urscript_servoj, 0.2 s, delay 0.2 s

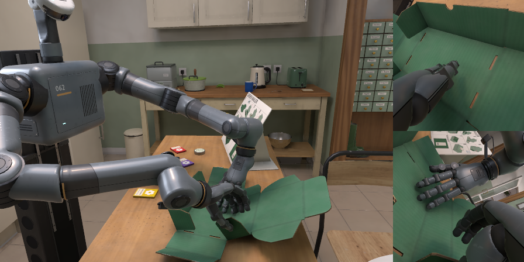R joints 44 47 -50 88 89 -31 -61, 680 -93 74, 50 19 -85, 14 95 29, 44, tips 17 17 123, 26 78 125, 6 78 125, -15 78 121. L joints 65 25 -57 53 80 -82 -79, 657 121 34, 18 35 -92, 37 84 39, 28, tips 58 -103 74, 33 -143 96, 6 -153 102, -22 -141 101. Torso joints 653. Base. Camera 829 -734 522, -34 89 -30, 94 35 -3
servoj([0.7638, 0.8261, -0.8711, 1.5371, 1.5558, -0.5406, -1.0624]) # right
rq_move(137) # right
set_thumb([0.017, 0.017, 0.123]) # right
set_index([0.026, 0.078, 0.125]) # right
set_middle([0.006, 0.078, 0.125]) # right
set_ring([-0.015, 0.078, 0.121]) # right
servoj([1.1261, 0.4329, -1.0027, 0.9297, 1.3980, -1.4245, -1.3852]) # left
rq_move(180) # left
set_thumb([0.058, -0.103, 0.074]) # left
set_index([0.033, -0.143, 0.096]) # left
set_middle([0.006, -0.153, 0.102]) # left
set_ring([-0.022, -0.141, 0.101]) # left
set_torso([0.653])
set_base([0.000, 0.000, 0.0000])

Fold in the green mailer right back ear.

servoj([0.8188, 0.7393, -0.9477, 1.5050, 1.3859, -0.5118, -0.8946]) # right
rq_move(140) # right
set_thumb([0.018, 0.018, 0.124]) # right
set_ring([-0.016, 0.077, 0.121]) # right
servoj([1.1353, 0.4003, -1.0542, 0.8874, 1.3427, -1.4100, -1.3557]) # left
rq_move(219) # left
set_thumb([0.059, -0.103, 0.074]) # left
set_middle([0.006, -0.133, 0.119]) # left
set_ring([-0.022, -0.140, 0.101]) # left
set_base([0.000, 0.000, -0.0001])
